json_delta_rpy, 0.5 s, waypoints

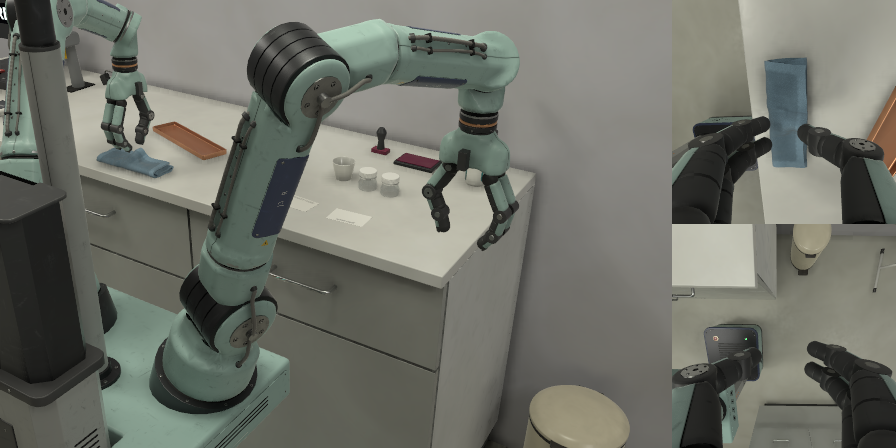R 385 -475 182, 0 0 -100, -5 -100 0, 58, tips 0 -41 177, 15 39 178, -15 39 178. L 564 477 75, -4 0 -100, 100 2 -4, 34, tips 0 29 177, 15 -27 178, -15 -27 178. Camera -684 -843 766, 77 44 -46, 51 -86 2

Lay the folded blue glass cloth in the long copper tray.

{"right": {"position": {"x": -0.3, "y": 0.0, "z": 0.0}, "thumb": {"thumb_x": 0.0, "thumb_y": -0.2, "thumb_z": 0.0}, "index": {"index_x": 0.0, "index_y": -0.2, "index_z": 0.0}, "middle": {"middle_x": 0.0, "middle_y": 0.2, "middle_z": 0.0}}, "left": {"position": {"x": -4.6, "y": -0.3, "z": 1.2}, "rotation": {"roll": 0.0, "pitch": -2.4, "yaw": 0.1}, "grip": 0.40, "thumb": {"thumb_x": 0.0, "thumb_y": 14.1, "thumb_z": 0.0}, "index": {"index_x": 0.0, "index_y": -14.8, "index_z": 0.1}, "middle": {"middle_x": 0.0, "middle_y": -14.8, "middle_z": 0.1}}}
